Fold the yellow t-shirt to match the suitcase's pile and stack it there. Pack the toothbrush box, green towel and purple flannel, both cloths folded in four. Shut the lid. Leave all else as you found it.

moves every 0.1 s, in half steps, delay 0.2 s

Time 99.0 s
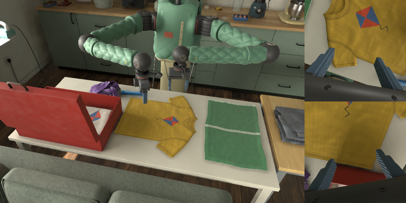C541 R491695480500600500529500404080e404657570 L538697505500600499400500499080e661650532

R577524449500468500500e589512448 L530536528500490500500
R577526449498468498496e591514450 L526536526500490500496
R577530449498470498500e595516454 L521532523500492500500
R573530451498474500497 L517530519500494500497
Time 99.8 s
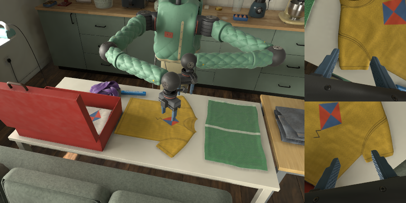C541 R524708458500600500567500426063e439661551 L550713515500600500401500487063e673658539

R546570471500472500500 L509554509500494498500
R527574482500478500500 L502560506500494500500
R512574495498488498500 L500562504
R498562502e520536499 L498554504e498528496
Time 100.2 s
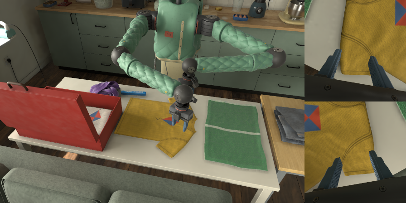C541 R537720449499600501580501440055e455666547 L552722517500600500401500483055e675661540

R496544504 L498540504e496522498
R498524502 L498522502e496518498
R500510502 L500510502e496512498
Le498504498
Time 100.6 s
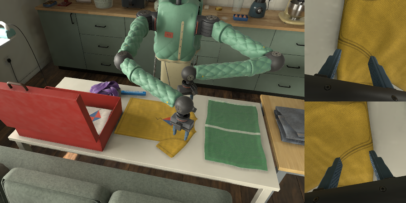C541 R538734448500600500583500445055e457672547 L552734517500600500402500481055e675667540

hold
hold
hold
hold
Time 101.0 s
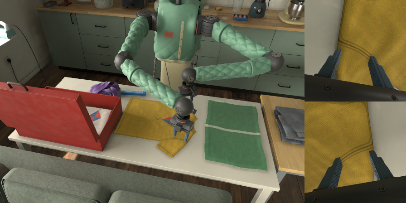C541 R538735448500600500583500445055e458673547 L553736517500600500402500481055e676667540

R496494504 L496494504
R494492506 L494492504
L494494504
hold
hold
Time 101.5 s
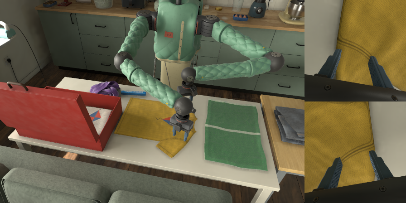C541 R538735448500600500583500445055e457673547 L552735517500600500402500481055e675667540

hold
R498500502 L498500502
R498510502 L498510502
R498518502 L498518502
R498518504 L498518502
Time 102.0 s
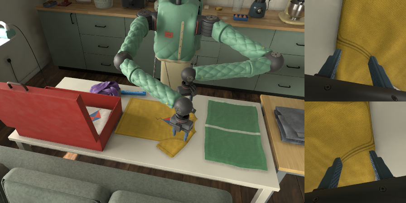C541 R538735448500600500583500445055e457673547 L552736517500600500402500481055e675667540

R498512504 L498512502
R498508504 L498506502
R500504502 L498504502
R500502502 L498502502
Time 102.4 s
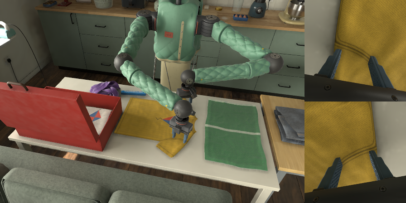C541 R538739448500600500583500445055e457675547 L552740517500600500402500481055e675669540

R500504502 L500502502
R498504504 L500502502
R498502504 L498504502
R498502502 L498504502
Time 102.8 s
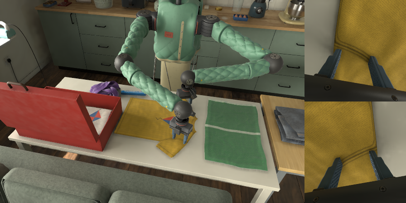C541 R538741448500600500583500445055e457676547 L552741517500600500402500481055e675670540

R498504502 L498502502
L498504502
hold
L498502502
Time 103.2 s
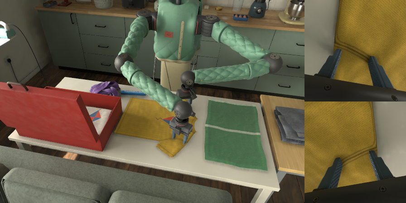C541 R538741448500600500583500445055e458677547 L552741517500600500402500481055e675670540

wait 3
R498502502500500500492 L498502502500500500491
hold
R498502502500500500491
hold
R500502504500500500496 L500502502500500500496
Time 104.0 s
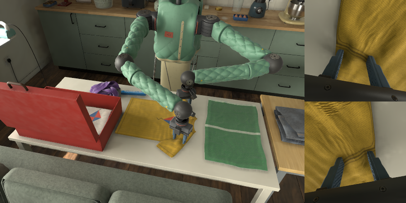C541 R538741448500600500583500445046e458677547 L552741517500600500402500481046e674670540

hold
hold
hold
R498502502500500500492 L500500504500500500492
hold
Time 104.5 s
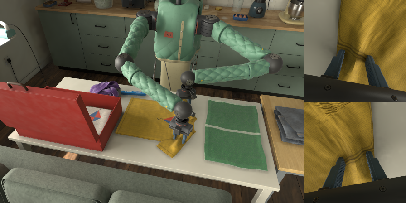C541 R538741448500600500583500445043e458677547 L552741517500600500402499481042e675670540

L498502502
L498502502
R498502504500500500495 L500502502500500498495
hold
R500502502 L498502504
